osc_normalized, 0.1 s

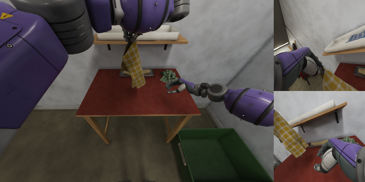R 499 -192 192, 7 81 -58, 99 -1 10, 28, tips 15 25 124, 21 68 125, 4 68 125, -13 69 122. L 581 28 448, 28 39 -88, -52 -71 -48, 0, tips 15 -40 125, 22 -52 126, 3 -48 126, -12 -47 122. Base. Head 0 46. Camera 103 0 582, 70 0 -72, 0 -100 0

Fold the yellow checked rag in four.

[-0.010, 0.019, 0.001, 0.014, -0.014, -0.042, 0.29, 0.000, 0.000, 0.000, 0.000, 0.000, 0.000, 0.000, 0.000, 0.000, 0.000, 0.000, 0.000, 0.000, 0.000, 0.000, 0.000, 0.000, 0.000, 1.00, 0.000, 0.000, 0.000, 0.000, 0.000, 0.000, 0.000, 0.000, 0.000, 0.000, 0.000, 0.000, 0.000, 0.000, 0.000, 0.000, 0.000]
